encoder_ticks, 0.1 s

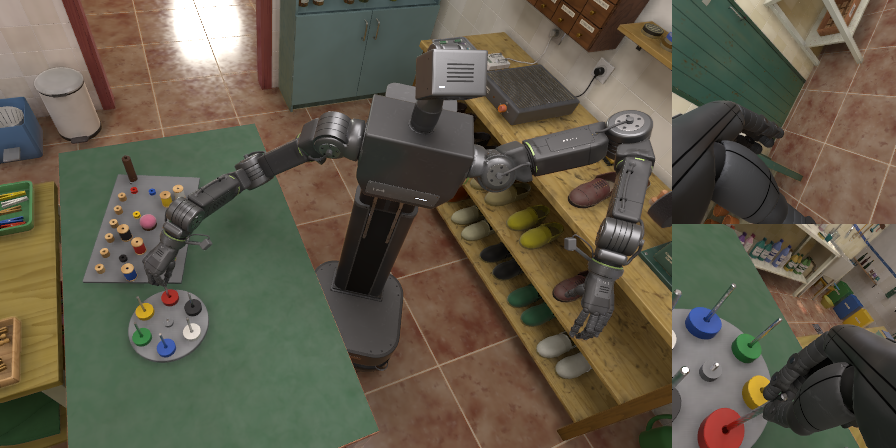R joints -11 43 33 102 37 -67 10, 431 -565 118, 11 -6 -99, 90 -42 12, 0, tips 12 31 105, 20 43 105, 6 44 105, -8 33 55, -18 33 49. L joints 32 122 -31 126 101 -43 23, 393 410 333, 0 0 -100, -100 0 0, 81, tips 13 10 103, 18 -89 104, 3 -90 105, -11 -90 102, -24 -88 86. Torso joints 815. Base. Camera 920 -145 1156, -61 -1 -79, -18 98 12
1927,2533,2422,3208,2468,1284,2158,0,12,31,105,20,43,105,6,44,105,-8,33,55,-18,33,49,2409,3439,1696,3480,3198,1553,2313,81,13,10,103,18,-89,104,3,-90,105,-11,-90,102,-24,-88,86,815,0,0,2048

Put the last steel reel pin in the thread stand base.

1925,2529,2418,3205,2465,1289,2157,0,13,33,104,19,41,105,6,43,105,-8,34,54,-18,33,49,2409,3439,1696,3480,3198,1553,2313,81,13,10,103,18,-89,104,3,-90,105,-11,-90,102,-24,-88,86,815,0,0,2048
